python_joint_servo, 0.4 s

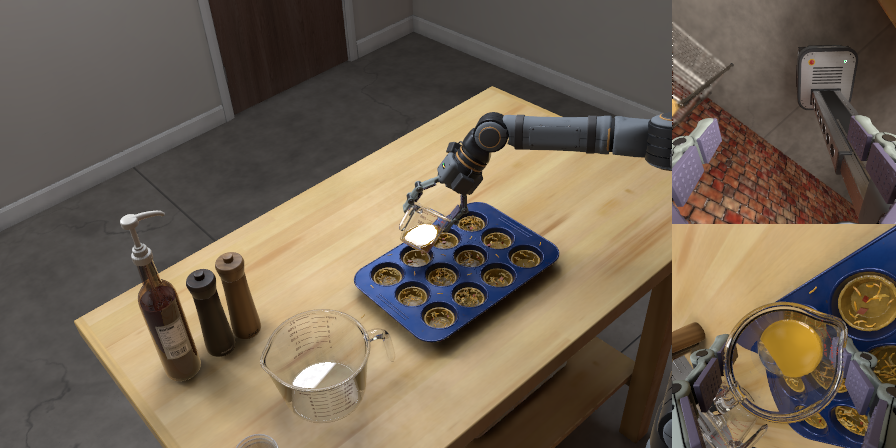R joints 0 73 80 89 -55 67, 545 -554 117, 57 14 -81, -81 -9 -58, 86. L joints 25 140 126 144 -87 22, 308 301 412, 0 0 -100, 0 -100 0, 106. Torso joints 793. Camera 495 649 1117, 15 -75 -64, -99 -11 -11
right.servo_j([0.008, 1.268, 1.392, 1.555, -0.959, 1.168])
right.gripper.move(0.086)
left.servo_j([0.444, 2.441, 2.193, 2.519, -1.517, 0.386])
left.gripper.move(0.106)
torso.move(0.793)

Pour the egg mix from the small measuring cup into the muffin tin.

right.servo_j([-0.028, 1.304, 1.407, 1.599, -0.925, 1.172])
right.gripper.move(0.076)
left.servo_j([0.446, 2.436, 2.194, 2.516, -1.520, 0.388])
